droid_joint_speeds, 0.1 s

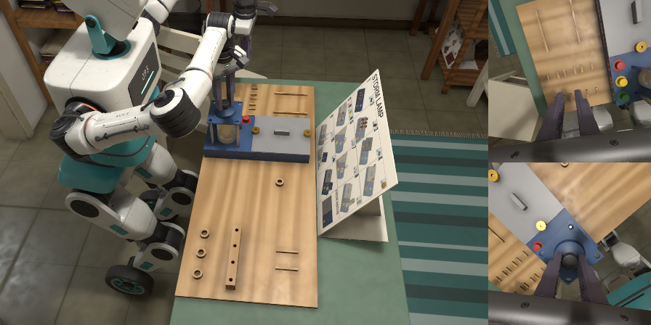R joints 115 6 -88 93 -64 93 -47, 356 44 198, -1 0 -100, -71 -70 1, 28. L joints 131 59 -111 116 115 -95 53, 378 270 188, 0 0 -100, 0 -100 0, 20. Torso joints 256. Base. Camera 604 -866 1049, -13 63 -77, 98 19 -2

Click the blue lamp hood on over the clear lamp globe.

[-0.02, 0.01, -0.02, 0.02, -0.02, -0.02, 0.00, 0.86, 0.00, 0.00, 0.00, 0.00, 0.00, 0.00, 0.00, 0.84, 0.000, 0.000, 0.000, 0.00]
